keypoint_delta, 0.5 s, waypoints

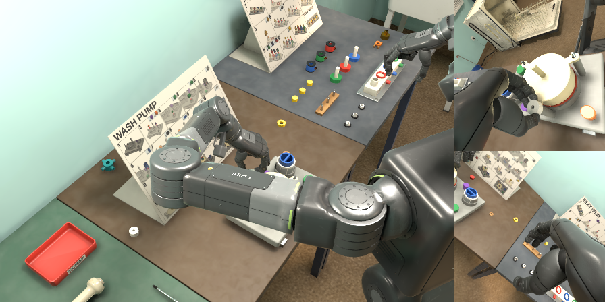R 479 784 1036, 0 100 0, -90 0 43, 62, tips 15 9 124, 24 85 126, 6 85 125, -10 40 66, -22 39 60. L 74 979 859, 0 100 1, -100 0 -1, 16, tips 15 -30 124, 24 -62 125, 7 -60 125, -10 -43 56, -22 -42 51. Base. Camera 1927, 0 72 69, 100 -1 0

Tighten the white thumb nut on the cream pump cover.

R500500500t500500500i500500500m500500500r500500499l500500500 L499500499516499502486499494t505472489i497515494m499513494r500500500l500500500 B500500500
